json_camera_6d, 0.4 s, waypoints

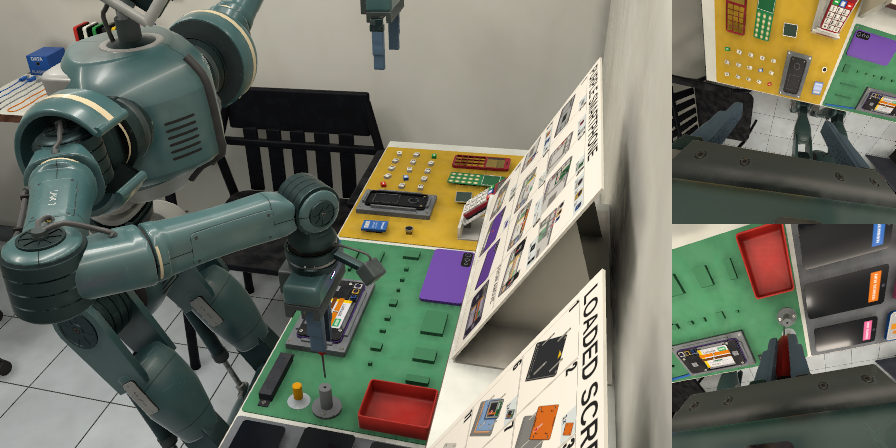R -20 153 981, 7 86 51, -29 51 -81, 14. L 99 -330 1397, 7 86 51, -29 51 -81, 110. Base. Camera 759, -7 -86 -51
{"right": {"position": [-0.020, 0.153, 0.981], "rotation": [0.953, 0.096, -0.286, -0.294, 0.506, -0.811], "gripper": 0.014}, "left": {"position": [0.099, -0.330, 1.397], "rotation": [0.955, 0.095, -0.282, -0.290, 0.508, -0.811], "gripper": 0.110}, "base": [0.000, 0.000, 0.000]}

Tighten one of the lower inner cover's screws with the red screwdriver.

{"right": {"position": [-0.008, 0.108, 1.063], "rotation": [0.997, -0.072, -0.004, 0.034, 0.515, -0.856], "gripper": 0.000}, "left": {"position": [0.099, -0.330, 1.397], "rotation": [0.955, 0.095, -0.282, -0.290, 0.508, -0.811], "gripper": 0.110}, "base": [0.000, 0.000, 0.000]}
